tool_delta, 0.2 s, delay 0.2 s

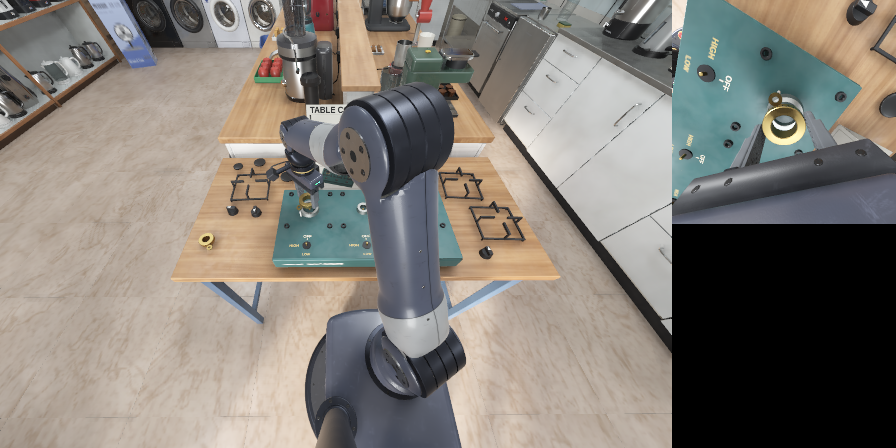R -88 530 469, 0 100 0, -71 0 70, 57. Base. Head 0 55. Camera 655, 0 82 57, 100 0 0

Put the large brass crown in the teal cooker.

R498502517500500500490 B500500500 E500500
